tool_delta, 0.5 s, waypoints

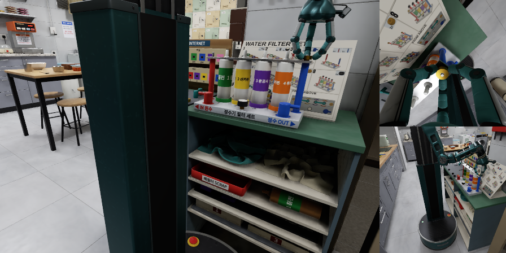R 366 8 680, 0 100 0, -39 0 -92, 27, tips 0 -21 153, 19 11 152, -18 11 152. Base. Camera 983, 1 35 94, 100 -2 0

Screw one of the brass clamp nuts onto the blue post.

R499500501501500524486t500536477i462477468m539477467 B500500500
